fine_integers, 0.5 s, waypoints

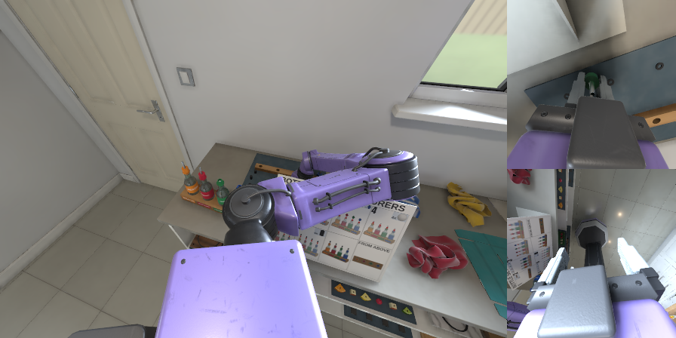R 484 -73 432, 0 0 -100, 0 -100 0, 94. L 298 533 36, -17 -12 -98, -61 79 0, 26. Base. Head 85 46. Camera 58 81 703, 6 69 -72, 100 -9 0
48391,-7259,43249,31414,-23,-8,9400,29838,53304,3610,9519,-27837,927,2601,0,0,0,14826,7985

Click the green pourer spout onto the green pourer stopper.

48333,-7291,43272,31421,-28,-4,9400,21273,56688,11260,10635,-27459,1134,124,10,-7,-2,14807,7980
